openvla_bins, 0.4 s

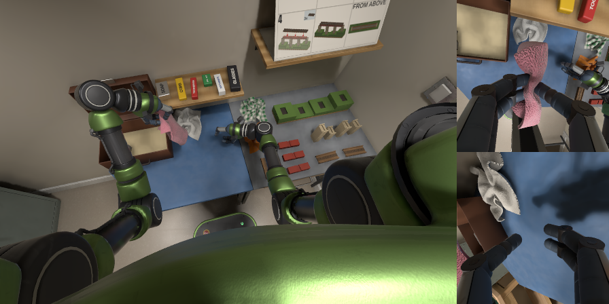R -37 -78 952, -63 17 76, 74 44 51, 31, tips 0 -24 146, 12 24 147, -12 23 147. L -236 -123 678, 12 16 98, 95 -31 -6, 3, tips 0 9 142, 12 -10 144, -12 -10 144. Base. Camera 939, 0 -41 -91

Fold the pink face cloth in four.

128 128 128 128 128 128 62 128 128 128 128 128 128 128 128 128 101 127 125 140 124 125 0 128 128 128 128 128 128 128 128 128 128 128 128
